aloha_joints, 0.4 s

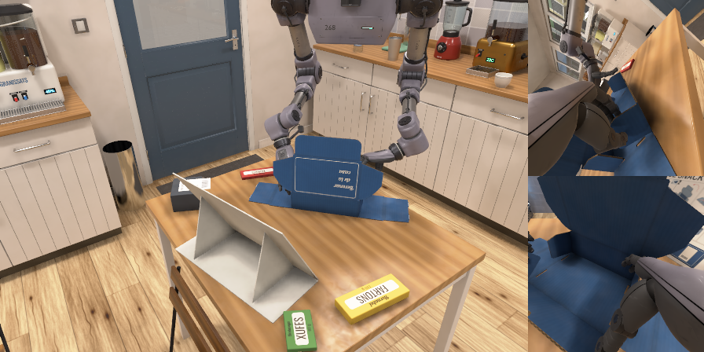R joints -32 -9 112 26 -56 -17, 241 -126 64, -17 41 -90, 98 17 -10, 96, tips 15 -37 107, 29 132 104, 5 133 105, -19 133 102, -45 125 81. L joints -34 1 113 61 -69 -117, 208 98 74, 37 -30 -88, 7 95 -30, 24, tips 15 -27 124, 22 -66 126, 5 -66 125, -13 -68 122, -32 -66 109. Torso joints 643. Base. Camera 1444 123 810, -82 -27 -51, -29 96 -4
[-0.599, 0.017, 1.970, 1.072, -1.207, -2.041, 0.25, 0.015, -0.027, 0.124, 0.022, -0.066, 0.126, 0.005, -0.066, 0.125, -0.013, -0.068, 0.122, -0.032, -0.066, 0.109, -0.566, -0.155, 1.961, 0.447, -0.972, -0.291, 1.00, 0.015, -0.037, 0.107, 0.029, 0.132, 0.104, 0.005, 0.133, 0.105, -0.019, 0.133, 0.102, -0.045, 0.125, 0.081, 0.643, 0.000, 0.000, 0.000]

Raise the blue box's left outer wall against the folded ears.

[-0.586, 0.016, 1.945, 1.075, -1.201, -2.053, 0.18, 0.015, -0.029, 0.124, 0.022, -0.064, 0.126, 0.005, -0.064, 0.125, -0.013, -0.065, 0.122, -0.032, -0.065, 0.109, -0.566, -0.154, 1.961, 0.449, -0.973, -0.290, 1.00, 0.015, -0.037, 0.107, 0.029, 0.132, 0.104, 0.005, 0.133, 0.105, -0.019, 0.133, 0.102, -0.045, 0.125, 0.081, 0.643, 0.000, 0.000, 0.000]
